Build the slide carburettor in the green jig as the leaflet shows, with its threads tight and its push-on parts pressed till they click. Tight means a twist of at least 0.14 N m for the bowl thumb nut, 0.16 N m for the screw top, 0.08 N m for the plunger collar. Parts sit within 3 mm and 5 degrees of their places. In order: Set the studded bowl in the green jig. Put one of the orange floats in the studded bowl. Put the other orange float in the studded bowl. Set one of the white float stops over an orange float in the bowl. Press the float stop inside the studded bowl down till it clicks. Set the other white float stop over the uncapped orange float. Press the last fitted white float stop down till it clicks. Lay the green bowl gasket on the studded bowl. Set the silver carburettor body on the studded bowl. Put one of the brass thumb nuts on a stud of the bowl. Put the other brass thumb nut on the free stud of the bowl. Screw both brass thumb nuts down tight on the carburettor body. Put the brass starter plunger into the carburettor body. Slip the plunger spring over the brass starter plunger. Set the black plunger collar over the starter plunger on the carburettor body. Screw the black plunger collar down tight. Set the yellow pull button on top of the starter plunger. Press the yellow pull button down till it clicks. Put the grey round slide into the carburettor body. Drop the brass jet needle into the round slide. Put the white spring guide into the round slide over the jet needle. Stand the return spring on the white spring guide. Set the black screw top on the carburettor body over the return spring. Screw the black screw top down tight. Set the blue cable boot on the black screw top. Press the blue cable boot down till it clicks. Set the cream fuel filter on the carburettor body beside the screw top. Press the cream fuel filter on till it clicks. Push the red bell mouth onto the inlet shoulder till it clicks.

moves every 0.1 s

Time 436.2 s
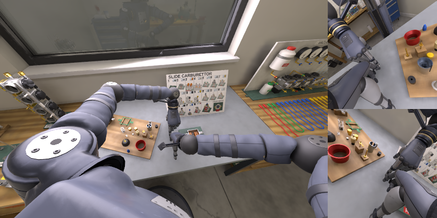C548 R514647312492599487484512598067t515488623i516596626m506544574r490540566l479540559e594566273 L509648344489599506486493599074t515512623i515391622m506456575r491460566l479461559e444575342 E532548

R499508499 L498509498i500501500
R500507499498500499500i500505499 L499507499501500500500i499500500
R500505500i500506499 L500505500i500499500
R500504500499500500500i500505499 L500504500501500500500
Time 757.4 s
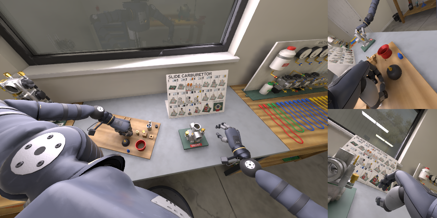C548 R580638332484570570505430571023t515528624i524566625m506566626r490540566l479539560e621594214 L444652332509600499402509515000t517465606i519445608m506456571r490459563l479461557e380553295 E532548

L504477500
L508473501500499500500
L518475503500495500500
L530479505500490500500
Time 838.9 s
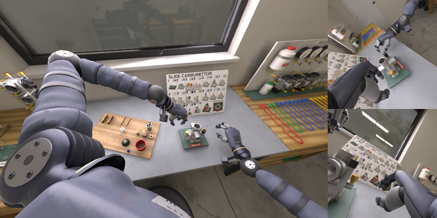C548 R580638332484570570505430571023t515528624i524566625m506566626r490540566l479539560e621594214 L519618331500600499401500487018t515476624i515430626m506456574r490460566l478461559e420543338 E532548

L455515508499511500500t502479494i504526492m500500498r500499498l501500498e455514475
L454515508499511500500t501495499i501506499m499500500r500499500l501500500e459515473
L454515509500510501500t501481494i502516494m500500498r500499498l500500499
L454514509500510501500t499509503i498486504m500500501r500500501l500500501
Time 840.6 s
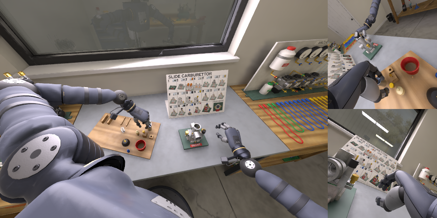C548 R580638332484570570505430571023t515528624i524566625m506566626r490540566l479539560e621594214 L470639340499600497403500524012t515473624i515434625m506456574r490460566l479461559e389553313 E532548

L498510494
L498517494501500500500
L500520497
L500517500
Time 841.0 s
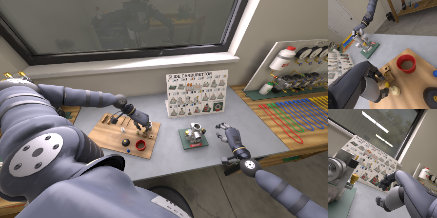C548 R580638332484570570505430571023t515528624i524566625m506566626r490540566l479539560e621594214 L469645338499600498403500524012t515473624i515434625m506456574r490460566l479461559e391554314 E532548

L500513500
L500507500
hold
hold
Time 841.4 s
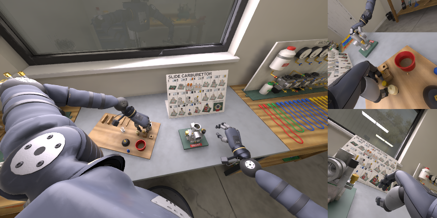C548 R580638332484570570505430571023t515528624i524566625m506566626r490540566l479539560e621594214 L469648338499600498403500524012t515473624i515434625m506456574r490460566l479461559e392554316 E532548

Lt500496500i500503500
Lt500495500i500504500
Li500504500
Lt500496500i501504500
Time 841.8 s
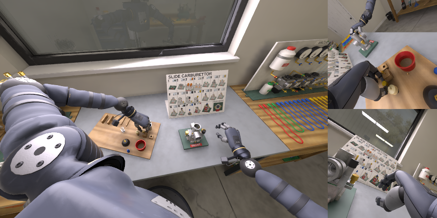C548 R580638332484570570505430571023t515528624i524566625m506566626r490540566l479539560e621594214 L469648338499600498403500524007t515469624i515437625m506456574r490460566l479461559e392554316 E532548

Lt500496500i501504500
Lt500499500i500501500
Lt500496498i500505498m500500499r500500499l500500499
Lt500495498i500506498m500500497r500500497l500500497
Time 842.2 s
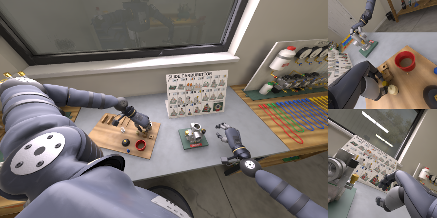C548 R580638332484570570505430571023t515528624i524566625m506566626r490540566l479539560e621594214 L469648338499600498403500524005t515468624i515439625m506456574r490460566l479461559e392554316 E532548

Lt500493498i501507498
Lm500500497r500500497
Lm500500497r500500497l501499498
Lt501493498m500500497l501499498
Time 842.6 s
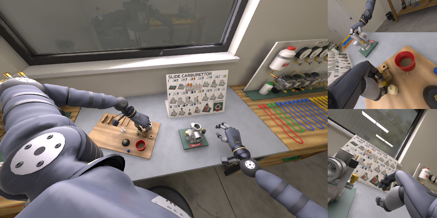C548 R580638332484570570505430571023t515528624i524566625m506566626r490540566l479539560e621594214 L469648338499600498403500524004t515467624i516440625m506456570r490460562l479460556e392554316 E532548

Lm500500497r500500497l501499498
L500499499i501507498m500500497r500500497l500500498
L500493499m500500497r500499498l500500498
L500486500
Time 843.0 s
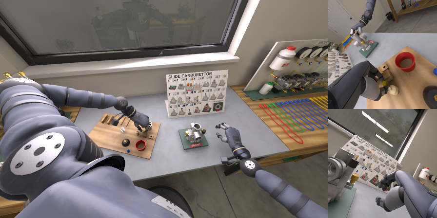C548 R580638332484570570505430571023t515528624i524566625m506566626r490540566l479539560e621594214 L469647338499600498403500524004t515467624i516439625m507456566r490459559l479460553e391554315 E532548

L500480500
L501477500m500500499r500499499l500499499
L504474499
L508473499
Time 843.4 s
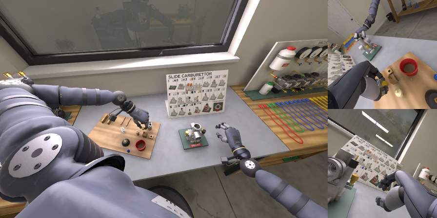C548 R580638332484570570505430571023t515528624i524566625m506566626r490540566l479539560e621594214 L470636338499600498403500524004t515467624i516439625m507456565r490458558l478459552e388553311 E532548

L514476498500495500500
L521481497500490500500
L532483495500486500500
L542484493500483500500
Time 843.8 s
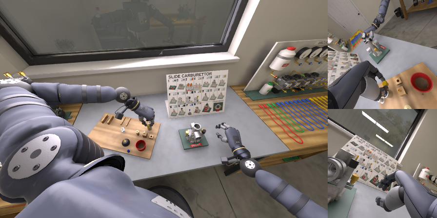C548 R580638332484570570505430571023t515528624i524566625m506566626r490540566l479539560e621594214 L481628337499600498400499509004t515467624i516439625m507456565r490458558l478459552e389553312 E532548

L547485492500481499500
L547485492499481499500
L547484493499481500500
L546484493500481500500
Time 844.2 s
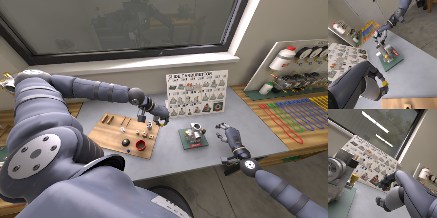C548 R580638332484570570505430571023t515528624i524566625m506566626r490540566l479539560e621594214 L501622333500600498402499482004t515467624i516439625m507456565r490458558l478459552e399552323 E532548

L547484493500480499500
L547484493500480499500
L547484493500481500500
L546484492500481500500e558496529
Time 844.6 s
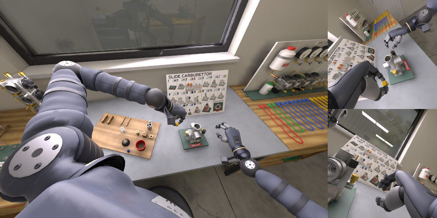C548 R580638332484570570505430571023t515528624i524566625m506566626r490540566l479539560e621594214 L521615330500600498410499456004t515467624i516439625m507456565r490458558l478459552e418551337 E532548

L546484492500481500500e562494525
L546484493500481500500e566494519
L546485493500481500500e566494514
L545485493500481500500
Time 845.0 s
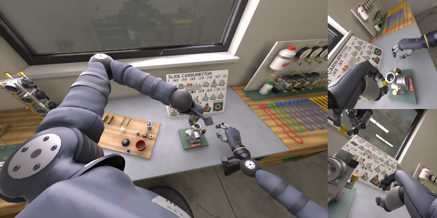C548 R580638332484570570505430571023t515528624i524566625m506566626r490540566l479539560e621594214 L540608327501600498426499433004t515467624i516439625m507456565r490458558l478459552e445548346 E532548

L539488494500481500500
L530494494500483500500
L522507496501490499500
L517518497
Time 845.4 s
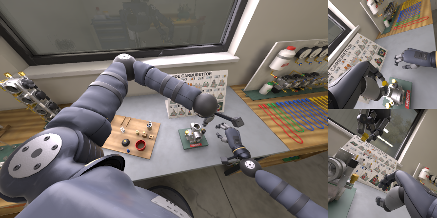C548 R580638332484570570505430571023t515528624i524566625m506566626r490540566l479539560e620594215 L552607325501600498440500420004t515467624i516439625m507456565r490458558l478459552e465549346 E532548

L509521499500500500500
L503517500e505507499
L499510500500500500500
hold
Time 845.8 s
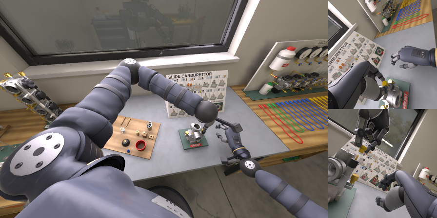C548 R580638332484570570505430571023t515528624i524566625m506566626r490540566l479539560e620594214 L554615325501600498440499420004t515467624i516439625m507456565r490458558l478459552e469552346 E532548

hold
hold
L500501500500500501500
L500503500
L500504500501500501500
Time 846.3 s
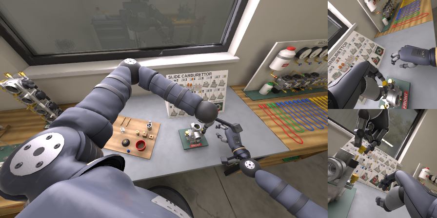C548 R580638332484570570505430571023t515528624i524566625m506566626r490540566l479539560e620594214 L554615325501600498440499420004t515467624i516439625m507456565r490458558l478459552e469553346 E532548

L500505500501500501500
L500506500t502493498
L500506500
hold
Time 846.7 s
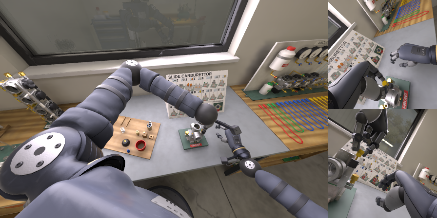C548 R580638332484570570505430571023t515528624i524566625m506566626r490540566l479539560e620594214 L554617325500600499440499420004t516467624i516439625m507456565r490458558l478459552e470554345 E532548

hold
hold
Lt500497499i500504499
Lt499500500i500501500
Lt500501500i500498500
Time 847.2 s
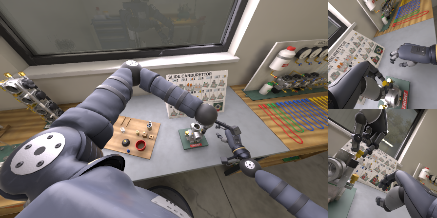C548 R580638332484570570505430571023t515528624i524566625m506566626r490540566l479539560e620594214 L554618325500600499440499420005t516467624i515439625m507456565r490458558l478459552e470554345 E532548

Lt500503500i500497500
Lt501503500i500496500
hold
Lt500502500m500500502r500501503l500501502
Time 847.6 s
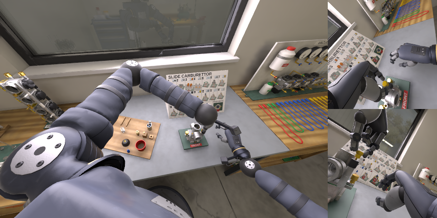C548 R580638332484570570505430571023t515528624i524566625m506566626r490540566l479539560e620594214 L554618325500600499440499420010t517471624i515435625m507456565r490458558l478459552e470554345 E532548

Lt499502500m500500504r500501504l500500503
Li500499500l500501504
Lt499501500
L499498500m500500502r500500502
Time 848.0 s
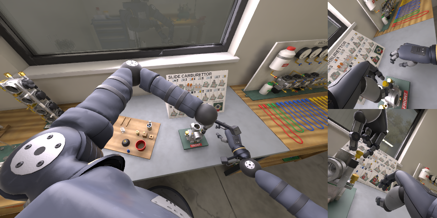C548 R580638332484570570505430571023t515528624i524566625m506566626r490540566l479539560e620594214 L554618325500600499440499420012t516472624i516434626m507456569r490459562l478460556e470554345 E532548

L499494500m500500502l500500502
L500493500r500500502
Lm499500502r500500502
Lm499500502l500500501
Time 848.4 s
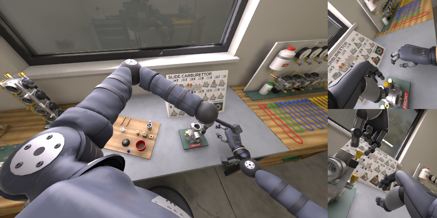C548 R580638332484570570505430571023t515528624i524566625m506566626r490540566l479539560e620594214 L554616325500600499440499420013t516472624i516434626m507456570r490459564l478460558e470553346 E532548

Lm500500502r500501502l501501502
Lm500500502
Lt499502500i499498500
Lt499510502i499489502
Lt499523502i499475501m500500501
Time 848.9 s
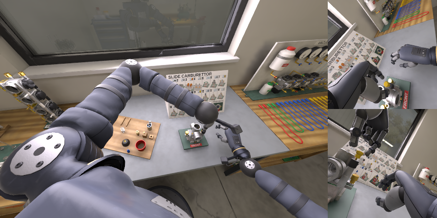C548 R580638332484570570505430571023t515528624i524566625m506566626r490540566l479539560e620594214 L554616325500600499440499420022t515478625i515427627m506456573r491460566l479461560e470553346 E532548

Lt500533500i500467499
Lt501530497i501473496m500500501
hold
Lt500508498
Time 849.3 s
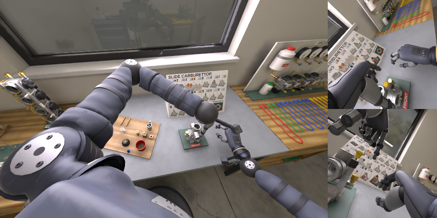C548 R580638332484570570505430571023t515528624i524566625m506566626r490540566l479539560e620594214 L554616325500600499440499420068t515509624i515396624m506456574r491460566l479461560e470553346 E532548

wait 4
Lt500499500i499503501
Lt500491501i499516500
Lt500486501i500518496
L500500500501500499500t500486499i500515493
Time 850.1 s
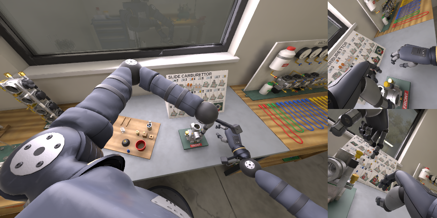C548 R580638332484570570505430571023t515528624i524566625m506566626r490540566l479539560e620594214 L554616325500600499440499420056t515504624i515410624m506456574r491460566l479461560e470553346 E532548

L500501500t500488493i501513484
Lt500487486i501511487
Lt501489484i502510491
L500500500501500500500t501488489i501509498
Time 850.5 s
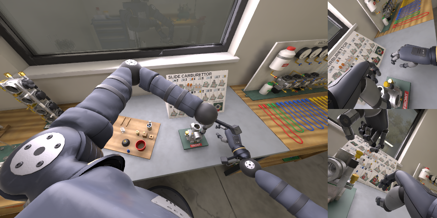C548 R580638332484570570505430571023t515528624i524566625m506566626r490540566l479539560e620594214 L554616325501600500440500420033t515488615i516424608m506456574r491460566l479461560e470554346 E532548

Lt501488495i501512500
L500500500501500499500t501490498i501510500
Lt501490499i501505500
L499501500i500503500
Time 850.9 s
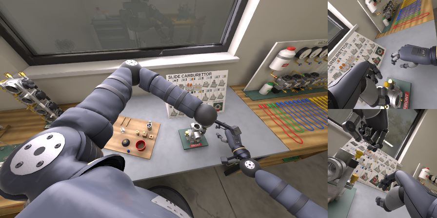C548 R580638332484570570505430571023t515528624i524566625m506566626r490540566l479539560e620594214 L554616325501600501440502420014t517475607i518436608m506456574r491460566l479461560e470554346 E532548

hold
L500500500501500500500t500503499i501504498
L500500500501500499500t501492496i503513493m500500498r500499498l500500498
Lt500498500i500501500m500500501r499500500l500500499
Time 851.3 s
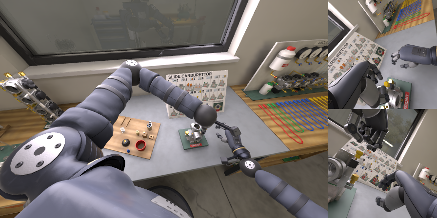C548 R580638332484570570505430571023t515528624i524566625m506566626r490540566l479539560e620594214 L554616325502600502440503420007t517471605i519441606m506456574r490460566l479461559e470554346 E532548

L500501500i499496502m500500501l500500501
L500500501501500500500t500502502i498493504m500500501r500500501l500500501
hold
L500500500501500499500
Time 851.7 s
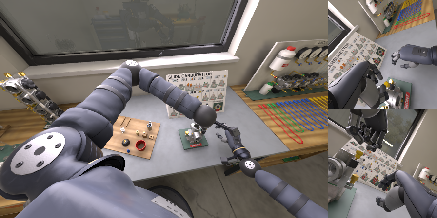C548 R580638332484570570505430571023t515528624i524566625m506566626r490540566l479539560e620594214 L554617326502600503440504420006t518468606i518438608m506456574r490460566l479461560e469554345 E532548

hold
L500501500
L500502500
L500503500
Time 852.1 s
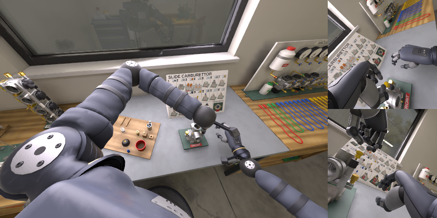C548 R580638332484570570505430571023t515528624i524566625m506566626r490540566l479539560e620594214 L554617326503600504440505420006t518468606i518438608m506456574r490460566l479461560e469555346 E532548

L500503500
L500503500
hold
L499501500
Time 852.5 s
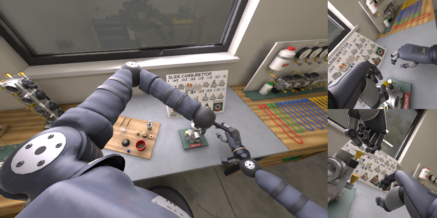C548 R580638332484570570505430571023t515528624i524566625m506566626r490540566l479539560e620594214 L554618326503600504440505420006t518468606i518438608m506456574r490460566l479461560e469555345 E532548

hold
hold
Lt500496500i501504500
Lt500495500i501505500
Li501505500
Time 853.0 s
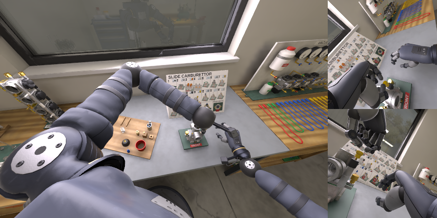C548 R580638332484570570505430571023t515528624i524566625m506566626r490540566l479539560e620594214 L554618326503600504440505420002t518466606i519441608m506456574r490460566l479461560e469555345 E532548

Li500505500
Li500505500
Lt500499500i500505500
Lt500498500
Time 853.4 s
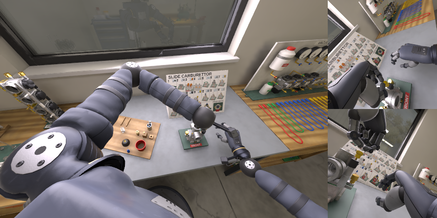C548 R580638332484570570505430571023t515528624i524566625m506566626r490540566l479539560e620594214 L554618326503600504440505420000t518463606i519447608m506457574r490460566l479461560e469555345 E532548

Lt500497500
Lt500496500
Lt500496500i500501499
Lt500500499i500502498
Lt500498498i501504498m500500498r500500499l500500499
Lm500500497r500500497l500500497
Lm500500497
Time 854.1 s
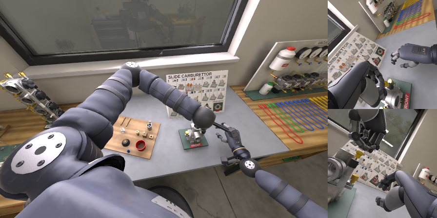C548 R580638332484570570505430571023t515528624i524566625m506566626r490540566l479539560e620594214 L554618326503600504440505420000t517460606i519449608m506457572r490460565l478461559e469555345 E532548

L500502500m500500497r500500497l501500497
L500504500m500500497r500499498l501499498
L500505500
L500505500r499499499l500499499e501500500
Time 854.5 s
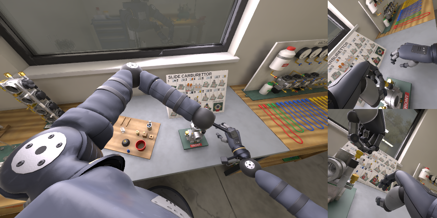C548 R580638332484570570505430571023t515528624i524566625m506566626r490540566l479539560e620594214 L554620326503600504440505420000t517460606i520449608m506456569r490459562l479460555e469556345 E532548

L500505499e502498500
L500506499e501502500
L499508500t501495497i501505497m500500499r500500498l500500499e501506499
L499510501t501494497i501506497m500500497r500499497l500500498e500504500
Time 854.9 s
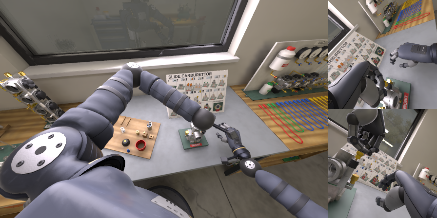C548 R580638332484570570505430571023t515528624i524566625m506566626r490540566l479539560e621594215 L555620326504600504440505420000t517461605i520450607m506456569r490459561l479460555e470556346 E532548

L499512501500500501500t501494498e502506499
L499513500i500505498m500500497r500499497l500499498e502507499
L499515500m500499497l500499498
L499517500r500499498
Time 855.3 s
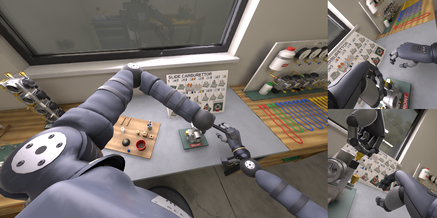C548 R580638333484570570505430571023t515528624i524566625m506566626r490540566l479539560e621594215 L555621326504600505440506420000t517461604i520450606m506456565r490458558l478459553e471557346 E532548

L498517501
L498516501m500499499
L498511501
L498505501
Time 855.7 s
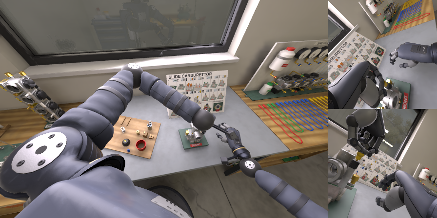C548 R580638333484570570505430571023t515528624i524566625m506566626r490540566l479539560e621594215 L555621326504600504440506420000t517460604i520450605m506455563r490457556l478458551e471557346 E532548

L499500501
L499496501
L499492500
L500490500
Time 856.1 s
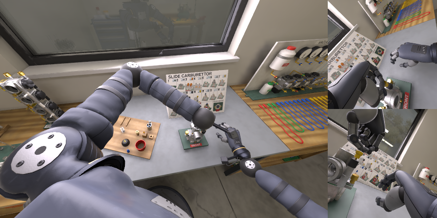C548 R580638332484570570505430571023t515528624i524566625m506566626r490540566l479539560e621594214 L554619326503600504440505420000t517460606i519450607m506455563r490457556l478458551e470555345 E532548

L500493500
hold
hold
hold
Lt501495499i500503500l500500499
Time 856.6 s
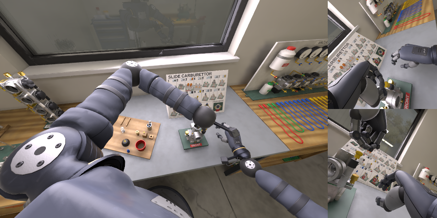C548 R580638332484570570505430571023t515528624i524566625m506566626r490540566l479539560e621594214 L554617326503600504440505420000t517460606i519450607m506455563r490457556l478458551e469555345 E532548

Lt501502506i498492511m500505508
Lt500523517i498471519m499496537r500501502l501500501
Lt496542517i501455516m497462559r500501504
Lt498543511i504459506m502438551r500502508l501501504
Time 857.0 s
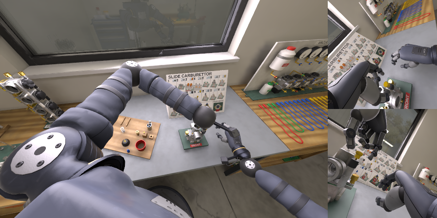C548 R580638332484570570505430571023t515528624i524566625m506566626r490540566l479539560e621594214 L554617326503600504440505420028t517480622i520418627m504456598r490458558l478459552e469555345 E532548

Lt500529502i503477498m503440528r500501505l500502504
Lt501514498m500474504r500500502
Lt500507498i502495498m500488499r500500502
Ll500500502
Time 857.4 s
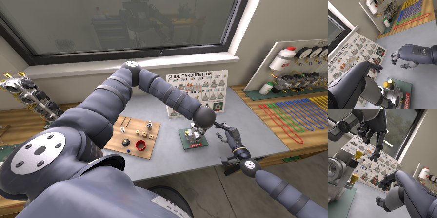C548 R580638332484570570505430571023t515528624i524566625m506566626r490540566l479539560e621594214 L554617326503600504440505420096t516511623i523395624m507397625r490459564l478461556e469555346 E532548

Li501499500r500501503
Li501500500
Ll501500502
Li500500501
hold
Ll500500501
